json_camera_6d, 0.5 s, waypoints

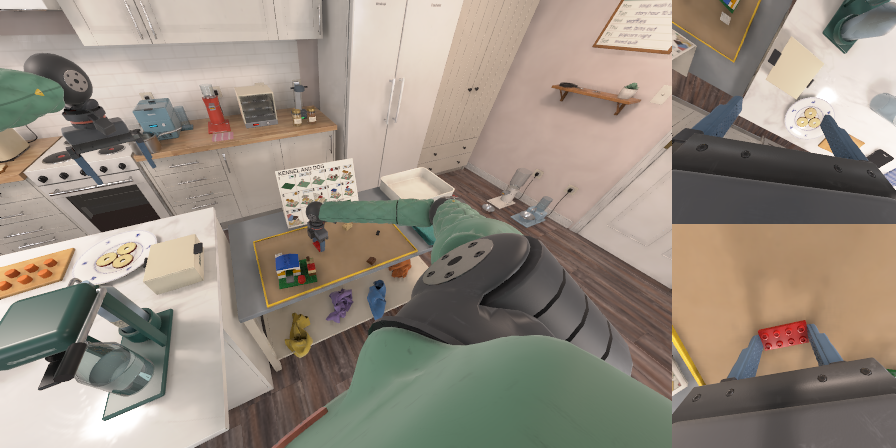R -84 99 1089, 0 73 69, 57 57 -60, 63. L -563 -143 600, -1 73 69, -71 48 -51, 110. Camera 845, 0 -73 -69
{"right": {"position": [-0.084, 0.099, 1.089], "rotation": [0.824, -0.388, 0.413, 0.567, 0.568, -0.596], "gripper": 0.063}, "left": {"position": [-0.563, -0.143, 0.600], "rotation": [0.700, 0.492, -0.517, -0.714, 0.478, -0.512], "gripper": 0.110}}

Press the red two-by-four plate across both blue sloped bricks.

{"right": {"position": [-0.095, 0.049, 1.022], "rotation": [0.826, -0.389, 0.408, 0.564, 0.572, -0.596], "gripper": 0.053}, "left": {"position": [-0.563, -0.143, 0.601], "rotation": [0.700, 0.493, -0.516, -0.714, 0.478, -0.512], "gripper": 0.110}}
